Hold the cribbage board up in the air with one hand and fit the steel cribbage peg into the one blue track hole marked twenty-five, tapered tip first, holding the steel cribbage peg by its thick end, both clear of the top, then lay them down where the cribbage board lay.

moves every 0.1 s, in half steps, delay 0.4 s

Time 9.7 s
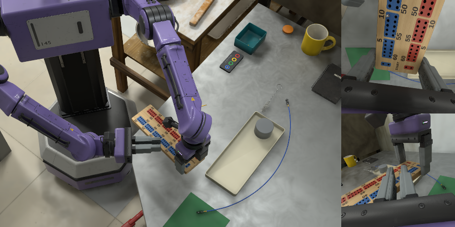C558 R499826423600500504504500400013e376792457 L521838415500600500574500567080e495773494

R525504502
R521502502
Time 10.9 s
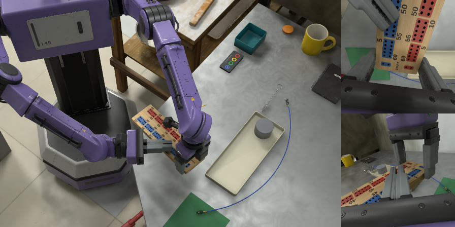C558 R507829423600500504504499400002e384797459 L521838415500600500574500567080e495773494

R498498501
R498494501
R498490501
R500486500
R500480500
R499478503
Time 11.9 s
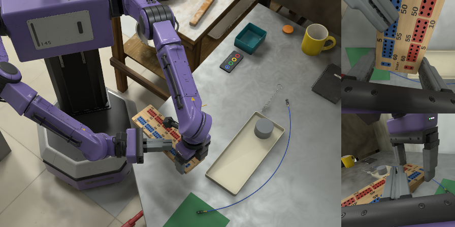C558 R507827423600500504504499400001e384796459 L521838415500600500574500567080e495773494

R449496558e432464487
R441498568
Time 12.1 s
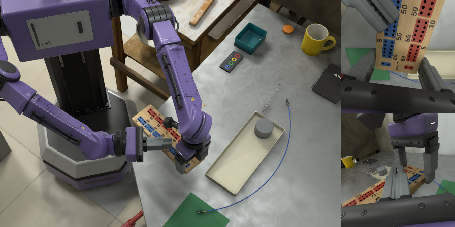C558 R507825424600500504504499400001e383795459 L521838415500600500574500567080e495773494

R442496570
R445498567
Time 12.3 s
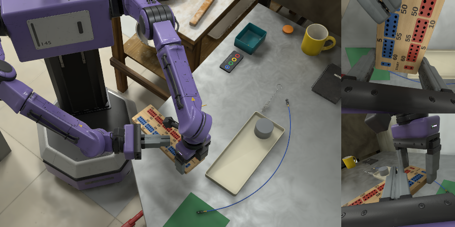C558 R505824426600500504504499400001e381793458 L521838415500600500574500567080e495773494

R453498556
R460502547
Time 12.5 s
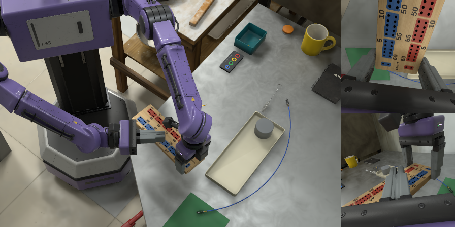C558 R501824430600500504504500400001e376791457 L521838414500600500574500567080e495773494

R472506535
R482510523
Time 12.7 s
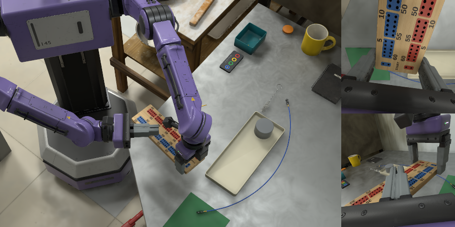C558 R496824435600500503503499400001e370788456 L521838415500600500574500567080e495773494

R491512513
R496510506
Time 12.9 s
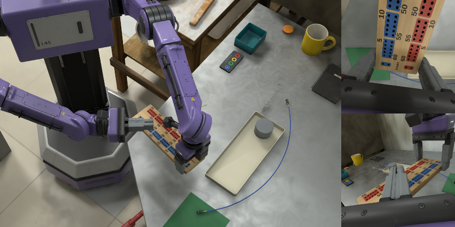C558 R492824439600500504504499400001e365787455 L521838415500600500574500567080e495773494

R497508503
R498504501
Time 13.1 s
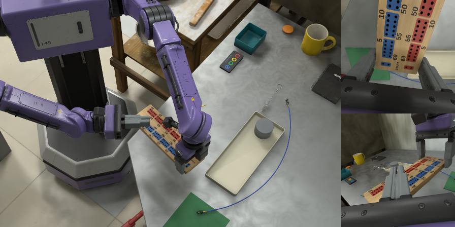C558 R490824442600500504504499400001e361787455 L521838415500600500574500567080e495773494

hold
hold
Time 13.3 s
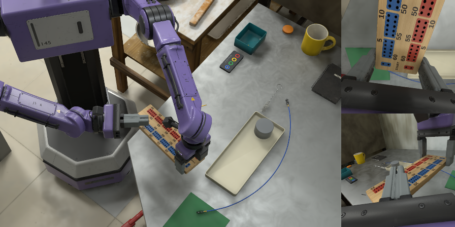C558 R489825443600500504504499400001e361787455 L521838415500600500574500567080e495773494

hold
R500502500
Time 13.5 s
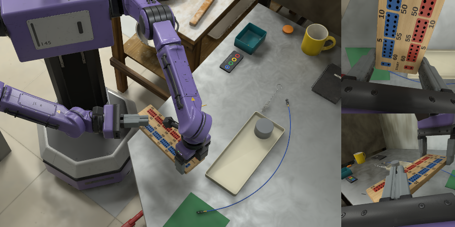C558 R489826443600500504504499400001e360788454 L521838415500600500574500567080e495773494

R498504501
R498506501
R498508501
R500508500
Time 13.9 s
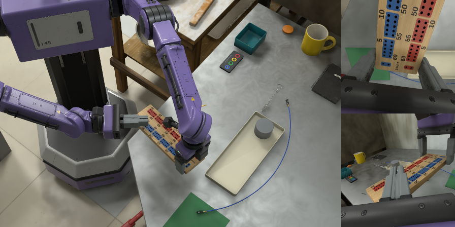C558 R489826443600500504504499400001e360788454 L521838415500600500574500567080e495773494

R500510500
R501510502
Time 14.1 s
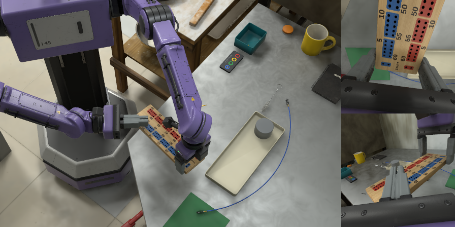C558 R489827443600500504504499400001e360788454 L521838415500600500574500567080e495773494

R501510502
hold
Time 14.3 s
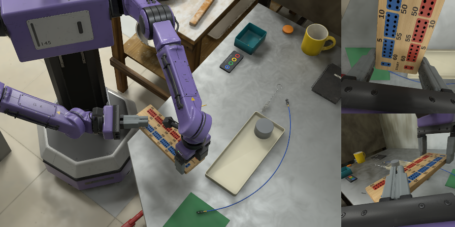C558 R489827443600500504504499400001e361788454 L521838415500600500574500567080e495773494

R498506501
hold
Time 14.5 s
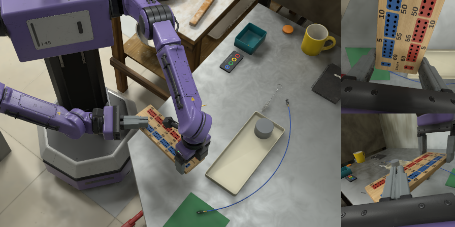C558 R489828443600500504504500400001e361789454 L521838415500600500574500567080e495773494

hold
hold
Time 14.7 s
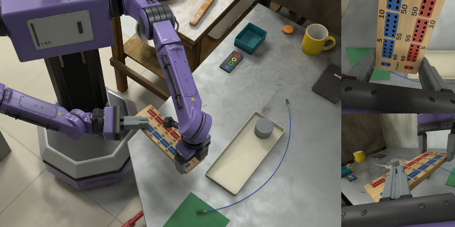C558 R489829443600500504504499400001e361789454 L521838415500600500574500567080e495773494

R500500500500500500511
hold
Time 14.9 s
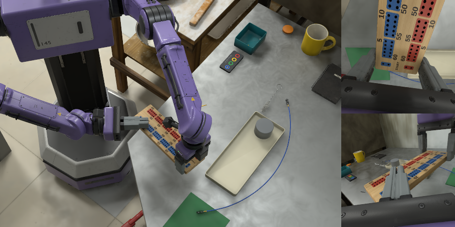C558 R489829443600500504504499400001e361789454 L521838415500600500574500567080e495773494

hold
hold
hold
